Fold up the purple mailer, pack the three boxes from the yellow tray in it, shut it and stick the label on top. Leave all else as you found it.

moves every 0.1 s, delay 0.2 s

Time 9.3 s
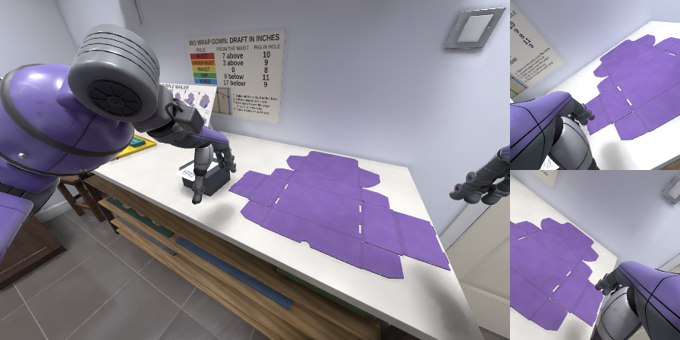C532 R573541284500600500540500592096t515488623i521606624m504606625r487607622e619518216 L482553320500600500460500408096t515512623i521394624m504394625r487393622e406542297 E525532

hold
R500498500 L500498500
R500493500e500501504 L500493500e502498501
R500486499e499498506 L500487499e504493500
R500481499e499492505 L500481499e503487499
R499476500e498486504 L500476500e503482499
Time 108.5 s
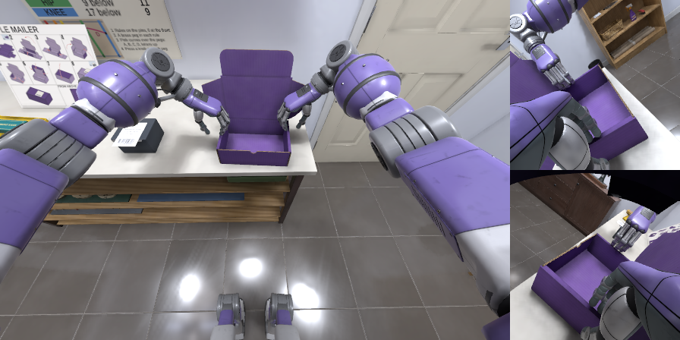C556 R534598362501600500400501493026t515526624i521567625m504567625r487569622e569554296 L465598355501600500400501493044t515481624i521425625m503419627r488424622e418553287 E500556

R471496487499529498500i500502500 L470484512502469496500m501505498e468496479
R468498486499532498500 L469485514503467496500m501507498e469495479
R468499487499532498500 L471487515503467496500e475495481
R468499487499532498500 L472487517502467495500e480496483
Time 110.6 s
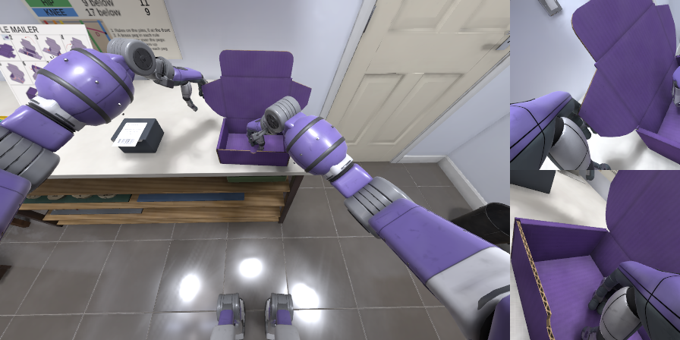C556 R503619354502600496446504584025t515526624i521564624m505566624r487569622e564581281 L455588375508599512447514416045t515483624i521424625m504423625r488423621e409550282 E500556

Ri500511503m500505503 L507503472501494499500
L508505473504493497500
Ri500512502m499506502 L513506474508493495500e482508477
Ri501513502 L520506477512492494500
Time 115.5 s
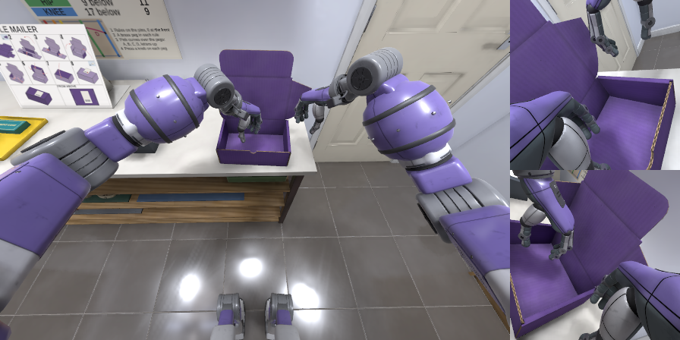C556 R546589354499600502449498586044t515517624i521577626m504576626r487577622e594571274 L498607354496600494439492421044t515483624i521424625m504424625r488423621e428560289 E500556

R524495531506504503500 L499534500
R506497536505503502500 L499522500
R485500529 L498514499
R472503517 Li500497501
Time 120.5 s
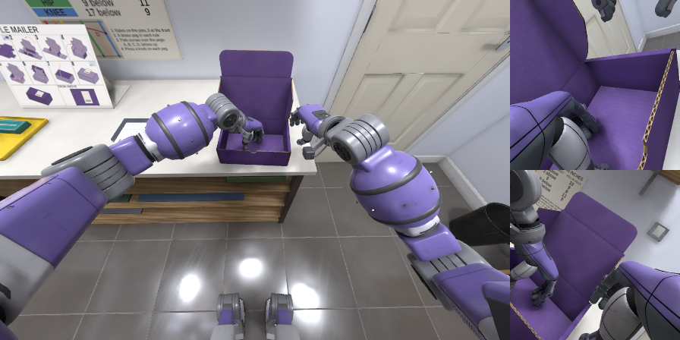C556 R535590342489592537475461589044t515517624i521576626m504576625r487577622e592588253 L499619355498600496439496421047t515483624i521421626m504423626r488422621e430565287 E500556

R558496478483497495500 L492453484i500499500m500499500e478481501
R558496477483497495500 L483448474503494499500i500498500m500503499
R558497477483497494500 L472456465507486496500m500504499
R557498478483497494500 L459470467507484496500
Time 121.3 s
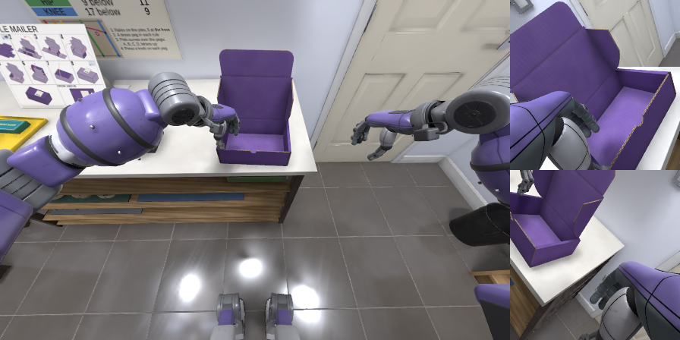C556 R581588324502600494465507593044t515517624i521576626m504576625r487577622e621558241 L475593339501600503457503410050t515486624i521421626m504420625r488420621e402557273 E500556

L435495485496496502500e464475461
L437495479494496502500
L437494476494496503500
L437495474493497503500
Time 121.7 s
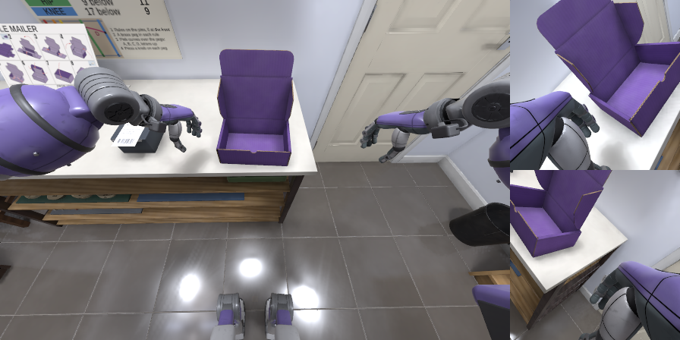C556 R582588323503600492465509593044t515517624i521576626m504576625r487577622e622558241 L444591331498600497463496407050t515486624i521421626m504420625r488420621e387546256 E500556

L437494473493497503500
L452496480495497502500
L476498490
hold
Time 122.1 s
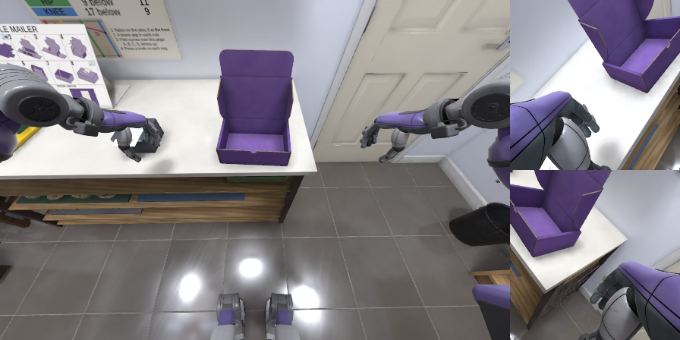C556 R582588323503600492465509593044t515517624i521576626m504576625r487577622e622558241 L422589321496599489467488406050t515486624i521421626m504420625r488420621e379535239 E500556

hold
hold
L500500500
hold
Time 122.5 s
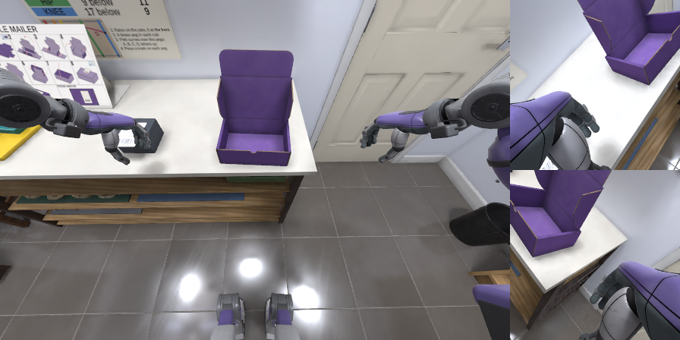C556 R582588323503600492465509593044t515517624i521576626m504576625r487577622e622558241 L421589321495599489467488406050t515486624i521421626m504420625r488420621e379535238 E500556

R500500500 L500500499
L500500498
hold
hold
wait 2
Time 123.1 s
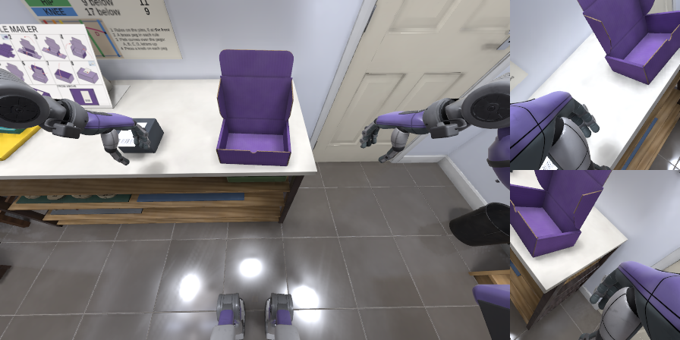C556 R582588323503600492465509593044t515517624i521576626m504576625r487577622e622558241 L421588320495599489467488406050t515486624i521421626m504420625r488420621e379534238 E500556

B500502499
B500504499
B499507498
B499509498
B499511496
B499514496
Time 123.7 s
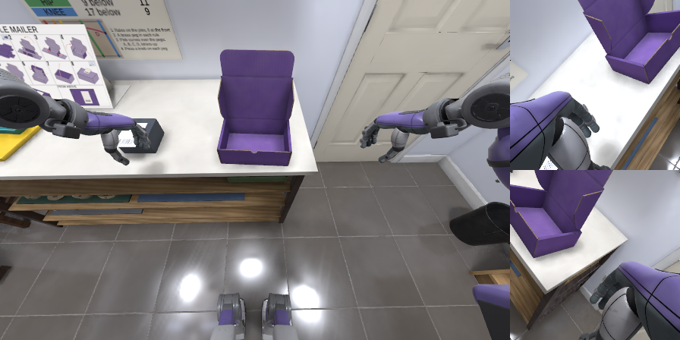C556 R582588323503600492465509593044t515517624i521576626m504576625r487577622e621558241 L421588320495599489467488406050t515486624i521421626m504420625r488420621e378534238 E500556

B498516495
B498518495
B498521494
B498523493
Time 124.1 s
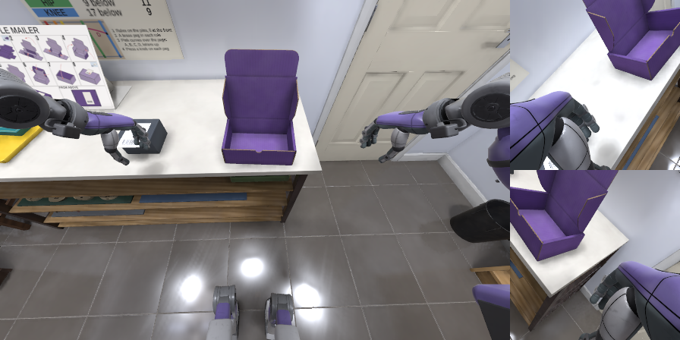C556 R582588323503600492465509593044t515517624i521576626m504576625r487577622e621558241 L421589320495599489467488406050t515486624i521421626m504420625r488420621e378534238 E500556

B497524493
B497527492
B497528492
B497531491
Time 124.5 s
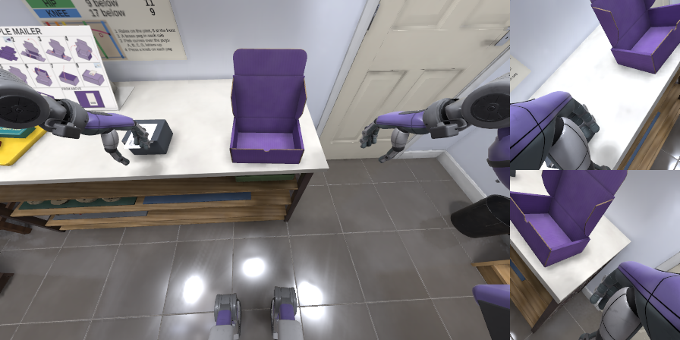C556 R582588323503600492465509593044t515517624i521576626m504576625r487577622e621558240 L421589320495599489467488406050t515486624i521421626m504420625r488420621e377534238 E500556

B497532490
B497534490
B496535490
B496536489
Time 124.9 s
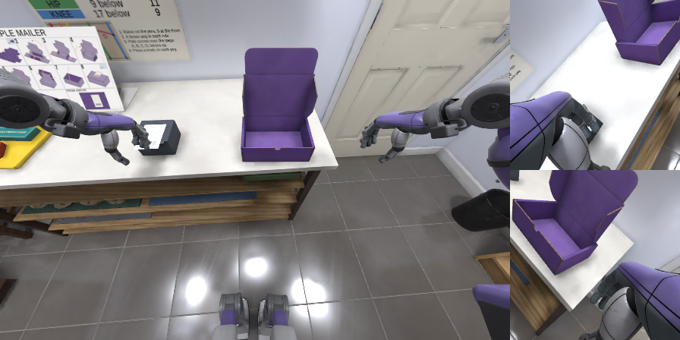C556 R582588323503600492465509593044t515517624i521576626m504576625r487577622e620558240 L421588320495599489467488406050t515486624i521421626m504420625r488420621e377534238 E500556

B496537489
B497538488
B497539489
R500500500 B496540488
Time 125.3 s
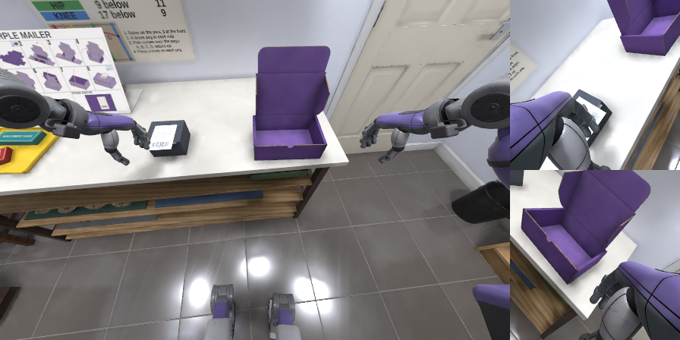C556 R582588323503600492465509593044t515517624i521576626m504576625r487577622e622558241 L421589320495599489467488406050t515486624i521421626m504420625r488420621e379534238 E500556

B496541488
B496542487
B496542488
B496542488
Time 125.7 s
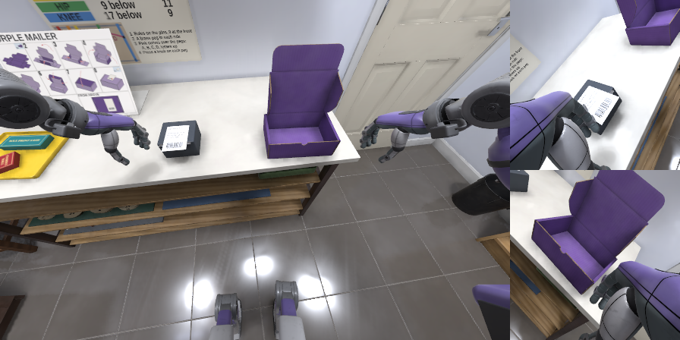C556 R582588323503600492465509593044t515517624i521576626m504576625r487577622e620558240 L421588320495599489467488406050t515486624i521421626m504420625r488420621e376534238 E500556

B496543487
B496542487
B496541488
B496542488
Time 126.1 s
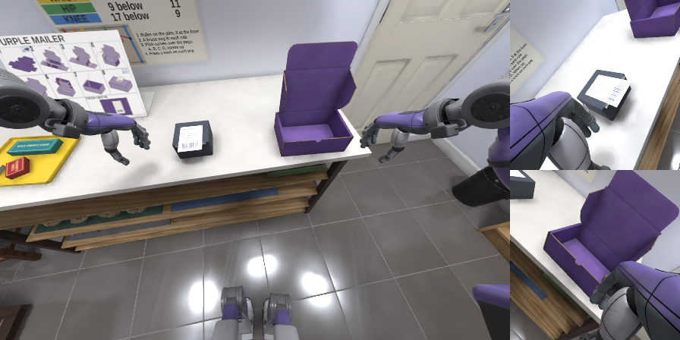C556 R582588323503600492465509593044t515517624i521576626m504576625r487577622e620558240 L421589320495599489467488406050t515486624i521421626m504420625r488420621e377534238 E500556

B496541488
B496541488
B496539488
B496539488
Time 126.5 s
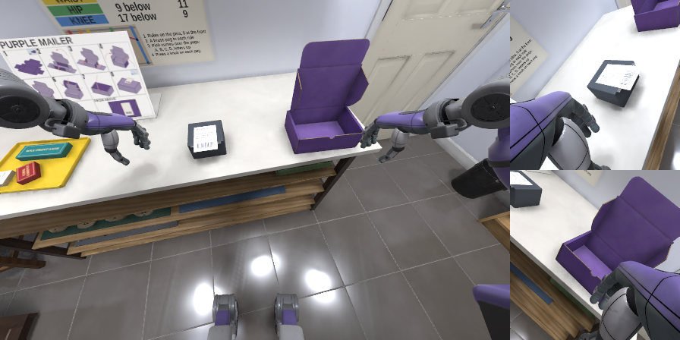C556 R582588323503600492465509593044t515517624i521576626m504576625r487577622e620558240 L421589320495599489467488406050t515486624i521421626m504420625r488420621e377534238 E500556

B496538488
B496537489
B496536490
B497534490
